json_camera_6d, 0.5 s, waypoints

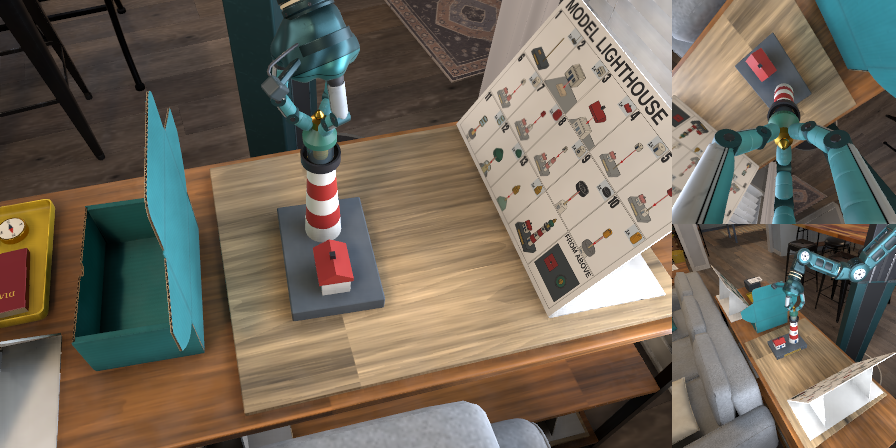R -23 -135 745, 1 59 81, -56 -66 49, 15, tips 0 -15 152, 13 7 152, -15 9 152. Base. Camera 792, -1 -60 -80
{"arm": {"position": [-0.023, -0.135, 0.745], "rotation": [-0.828, 0.456, -0.324, -0.560, -0.665, 0.494], "gripper": 0.015, "thumb": [0.000, -0.015, 0.152], "index": [0.013, 0.007, 0.152], "middle": [-0.015, 0.009, 0.152]}, "base": [0.000, 0.000, 0.000]}

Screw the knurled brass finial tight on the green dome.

{"arm": {"position": [-0.022, -0.136, 0.745], "rotation": [-0.998, 0.047, -0.031, -0.056, -0.799, 0.598], "gripper": 0.000, "thumb": [0.000, -0.001, 0.145], "index": [-0.005, -0.003, 0.141], "middle": [0.004, -0.002, 0.141]}, "base": [0.000, 0.000, 0.000]}
